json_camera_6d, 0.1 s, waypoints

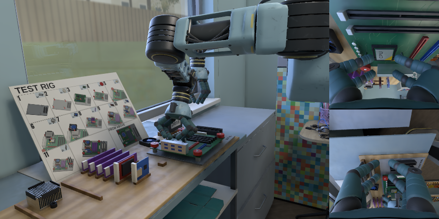R 130 -38 1096, -2 99 11, 81 8 -58, 17, tips 19 -17 131, 19 16 132, -19 17 131, -19 -17 131. L 29 107 874, -17 97 -16, 84 6 -54, 35, tips 19 26 110, 19 -26 110, -19 -25 110, -19 25 110. Base. Camera 342, -5 -97 -22
{"right": {"position": [0.130, -0.038, 1.096], "rotation": [0.586, -0.073, 0.807, 0.810, 0.083, -0.580], "gripper": 0.017, "thumb": [0.019, -0.017, 0.131], "index": [0.019, 0.016, 0.132], "middle": [-0.019, 0.017, 0.131], "ring": [-0.019, -0.017, 0.131]}, "left": {"position": [0.029, 0.107, 0.874], "rotation": [0.516, 0.226, 0.826, 0.839, 0.061, -0.540], "gripper": 0.035, "thumb": [0.019, 0.026, 0.110], "index": [0.019, -0.026, 0.110], "middle": [-0.019, -0.025, 0.110], "ring": [-0.019, 0.025, 0.110]}, "base": [0.000, 0.000, 0.000]}

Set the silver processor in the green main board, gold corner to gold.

{"right": {"position": [0.129, -0.039, 1.096], "rotation": [0.585, -0.074, 0.807, 0.810, 0.084, -0.580], "gripper": 0.017, "thumb": [0.018, -0.016, 0.131], "index": [0.019, 0.016, 0.131], "middle": [-0.019, 0.019, 0.131], "ring": [-0.019, -0.017, 0.131]}, "left": {"position": [0.026, 0.073, 0.866], "rotation": [0.514, 0.226, 0.827, 0.840, 0.060, -0.539], "gripper": 0.035, "thumb": [0.019, 0.026, 0.110], "index": [0.019, -0.027, 0.110], "middle": [-0.019, -0.025, 0.109], "ring": [-0.019, 0.025, 0.109]}, "base": [0.000, 0.000, 0.000]}
